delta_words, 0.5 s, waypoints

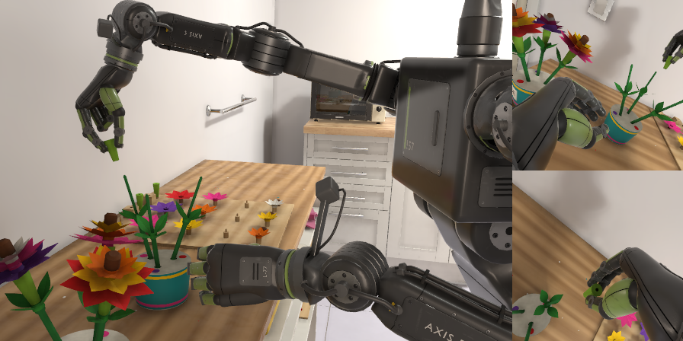R -260 158 856, 29 95 -15, -95 30 9, 9, tips 16 32 125, 24 57 126, 6 56 125, -10 42 58, -22 41 52. L -52 289 642, -36 40 84, 93 16 32, 11, tips 15 -34 124, 21 -60 125, 4 -60 125, -12 -60 122, -28 -62 109. Base. Camera 419, 0 23 97, 100 -1 0

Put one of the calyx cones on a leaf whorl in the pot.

R right 16 down 5 near 37 tipnear 1 tipright 2 close 9t501510497i499494498m500496498r499501499l500501499 L right 0 tipaway 0 close 1t500500500i500500500m500500500l500500500 B500500500
